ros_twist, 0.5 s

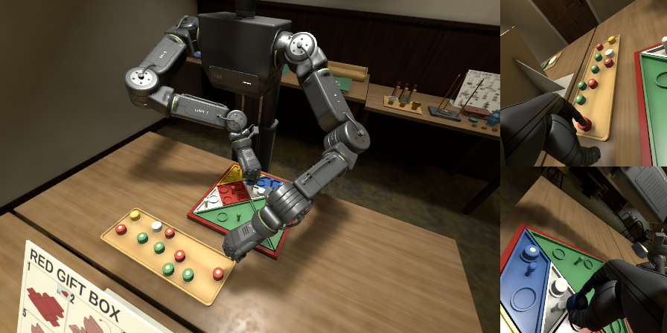R 308 179 79, 1 0 -100, 52 85 1, 13, tips 12 21 105, 13 55 105, 6 37 53, -8 34 48, -18 34 43. L 557 262 68, -1 -1 -100, -67 74 0, 21, tips 13 -16 104, 12 -63 105, 6 -36 62, -8 -33 55, -18 -33 50. Base. Camera 834 388 594, -72 -30 -63, -43 90 7

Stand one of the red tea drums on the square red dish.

right_twist: {linear: {x: -0.087, y: 0.020, z: -0.055}, angular: {x: 0.00, y: -0.01, z: 0.03}}
right_gripper: {position: 0.000}
right_thumb: {thumb_x: 0.000, thumb_y: 0.000, thumb_z: 0.000}
right_index: {index_x: 0.000, index_y: 0.000, index_z: 0.000}
right_middle: {middle_x: 0.000, middle_y: 0.002, middle_z: -0.002}
right_ring: {ring_x: 0.000, ring_y: 0.000, ring_z: 0.000}
right_little: {little_x: -0.001, little_y: 0.002, little_z: 0.000}
left_twist: {linear: {x: 0.069, y: -0.036, z: -0.031}, angular: {x: 0.00, y: 0.01, z: 0.07}}
left_gripper: {position: 0.021}
left_thumb: {thumb_x: 0.000, thumb_y: 0.000, thumb_z: 0.000}
left_index: {index_x: 0.000, index_y: 0.000, index_z: 0.000}
left_middle: {middle_x: 0.000, middle_y: 0.000, middle_z: 0.000}
left_ring: {ring_x: 0.000, ring_y: 0.000, ring_z: 0.000}
left_little: {little_x: 0.000, little_y: 0.000, little_z: 0.000}
cmd_vel: {linear: {x: 0.000, y: 0.000}, angular: {z: 0.000}}
